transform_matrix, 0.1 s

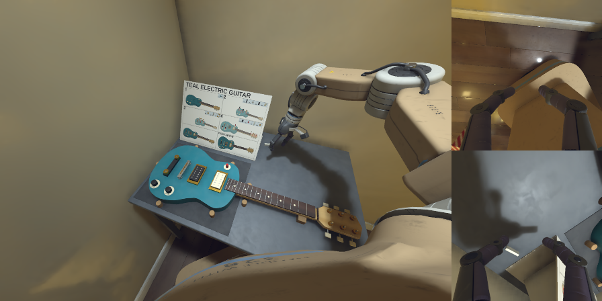R 455 -415 839, 2 13 -99, -19 97 13, 57, tips 0 -39 146, 0 35 147. L 51 331 431, 0 0 -100, 84 -54 0, 40, tips 0 28 146, 0 -28 147. Base. Head -20 49. Camera 95 -28 1347, 62 -23 -75, -34 -94 0
right matrix: -0.981 -0.192 0.017 0.455 -0.188 0.973 0.131 -0.415 -0.042 0.125 -0.991 0.839; gripper: 0.057; thumb: 0.000 -0.039 0.146; index: 0.000 0.035 0.147
left matrix: 0.541 0.841 0.001 0.051 0.841 -0.541 -0.001 0.331 0.000 0.001 -1.000 0.431; gripper: 0.040; thumb: 0.000 0.028 0.146; index: 0.000 -0.028 0.147
base: 0.000 0.000 0.000
head: -0.351 0.849

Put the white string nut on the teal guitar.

right matrix: -0.995 0.083 0.055 0.482 0.089 0.990 0.111 -0.454 -0.045 0.115 -0.992 0.838; gripper: 0.048; thumb: 0.000 -0.034 0.145; index: 0.000 0.027 0.146
left matrix: 0.541 0.841 0.002 0.050 0.841 -0.541 -0.002 0.331 0.000 0.002 -1.000 0.430; index: 0.000 -0.028 0.146
